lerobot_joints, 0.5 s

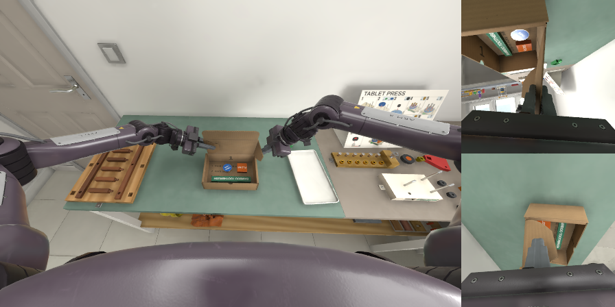R joints 90 55 -103 105 -51 5 46, 511 -140 172, 18 43 -89, -98 -3 -21, 0. L joints 80 50 -109 87 -13 38 42, 543 78 169, 9 -88 -46, 97 -3 24, 8. Torso joints 813. Base. Head 0 54. Camera 128 0 693, 58 0 -81, 0 -100 0
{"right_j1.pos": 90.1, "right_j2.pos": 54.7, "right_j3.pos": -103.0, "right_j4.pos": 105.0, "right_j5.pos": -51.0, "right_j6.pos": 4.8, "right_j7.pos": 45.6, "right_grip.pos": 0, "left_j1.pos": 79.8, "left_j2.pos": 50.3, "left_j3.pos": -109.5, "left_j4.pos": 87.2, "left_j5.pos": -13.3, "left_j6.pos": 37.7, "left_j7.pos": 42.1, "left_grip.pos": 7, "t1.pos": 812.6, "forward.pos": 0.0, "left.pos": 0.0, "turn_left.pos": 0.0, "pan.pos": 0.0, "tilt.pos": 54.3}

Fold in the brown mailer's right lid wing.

{"right_j1.pos": 87.9, "right_j2.pos": 55.3, "right_j3.pos": -106.2, "right_j4.pos": 109.1, "right_j5.pos": -46.9, "right_j6.pos": 0.7, "right_j7.pos": 46.7, "right_grip.pos": 0, "left_j1.pos": 76.5, "left_j2.pos": 56.6, "left_j3.pos": -113.4, "left_j4.pos": 97.9, "left_j5.pos": -0.8, "left_j6.pos": 24.7, "left_j7.pos": 25.9, "left_grip.pos": 0, "t1.pos": 812.9, "forward.pos": -0.1, "left.pos": -0.1, "turn_left.pos": 0.0, "pan.pos": 0.0, "tilt.pos": 54.3}
